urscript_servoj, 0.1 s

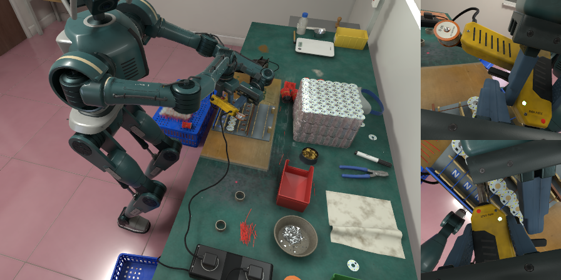R joints 87 -5 -96 75 86 -82 24, 438 112 101, 4 3 -100, 83 -56 1, 46. L joints 62 21 -69 42 137 -101 -107, 483 79 100, -54 -80 -25, -83 56 0, 0. Torso joints 340. Base. Camera 550 -822 868, -12 67 -73, 98 19 1
servoj([1.5141, -0.0796, -1.6706, 1.3076, 1.5090, -1.4272, 0.4163]) # right
rq_move(149) # right
servoj([1.0804, 0.3678, -1.2080, 0.7344, 2.3984, -1.7598, -1.8617]) # left
rq_move(255) # left
set_torso([0.340])
set_base([0.000, 0.000, 0.0000])

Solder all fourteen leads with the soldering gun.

servoj([1.5101, -0.0828, -1.6760, 1.3028, 1.5035, -1.4274, 0.4153]) # right
rq_move(170) # right
servoj([1.0788, 0.3590, -1.2085, 0.7182, 2.3939, -1.7627, -1.8709]) # left
rq_move(246) # left
